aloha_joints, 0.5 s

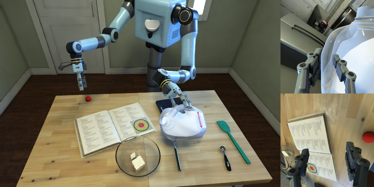R joints 60 -14 41 13 -82 -136, 691 -6 168, 24 39 -89, -49 -74 -46, 75. L joints 16 22 100 -53 -74 5, 534 568 274, 42 90 -9, 47 -30 -83, 22. Torso joints 583. Camera 1077 775 804, -58 -50 -64, -67 74 3
[0.281, 0.381, 1.746, -0.922, -1.288, 0.095, 0.21, 1.044, -0.240, 0.709, 0.232, -1.436, -2.370, 0.72, 0.583]

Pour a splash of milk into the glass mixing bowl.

[0.369, 0.251, 1.581, -1.156, -1.233, -0.060, 0.00, 1.135, -0.240, 0.653, 0.494, -1.229, -2.290, 0.72, 0.584]
